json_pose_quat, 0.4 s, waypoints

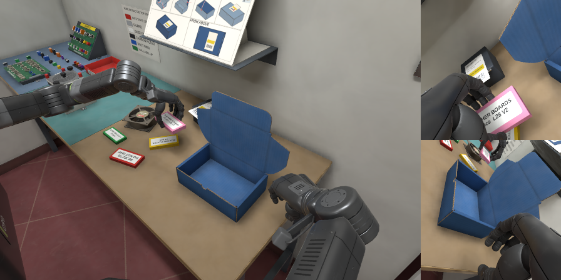R 581 -285 118, 22 16 -96, 22 95 21, 30, tips 15 25 124, 21 69 125, 4 70 125, -13 69 122, -28 72 109. L 561 191 121, 0 0 -100, -100 0 0, 51, tips 15 -14 124, 21 -79 125, 4 -79 125, -12 -79 122, -28 -76 109. Base. Camera 228 -481 643, 46 62 -64, 78 -62 -3
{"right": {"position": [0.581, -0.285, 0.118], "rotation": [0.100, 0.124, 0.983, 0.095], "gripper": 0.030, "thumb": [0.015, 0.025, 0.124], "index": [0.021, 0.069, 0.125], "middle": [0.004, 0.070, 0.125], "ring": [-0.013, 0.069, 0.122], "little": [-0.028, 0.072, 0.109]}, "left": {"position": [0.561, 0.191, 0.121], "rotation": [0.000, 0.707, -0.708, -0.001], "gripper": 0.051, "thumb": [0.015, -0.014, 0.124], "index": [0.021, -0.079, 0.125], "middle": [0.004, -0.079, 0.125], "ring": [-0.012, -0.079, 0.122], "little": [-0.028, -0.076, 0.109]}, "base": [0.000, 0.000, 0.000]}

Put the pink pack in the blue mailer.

{"right": {"position": [0.582, -0.286, 0.118], "rotation": [0.099, 0.123, 0.983, 0.096], "index": [0.021, 0.070, 0.126]}, "left": {"position": [0.561, 0.190, 0.121], "rotation": [0.000, 0.707, -0.707, -0.001], "gripper": 0.036, "thumb": [0.015, -0.029, 0.122], "index": [0.021, -0.071, 0.124], "middle": [0.004, -0.075, 0.125], "ring": [-0.013, -0.076, 0.121], "little": [-0.027, -0.076, 0.109]}, "base": [-0.009, -0.095, 0.143]}
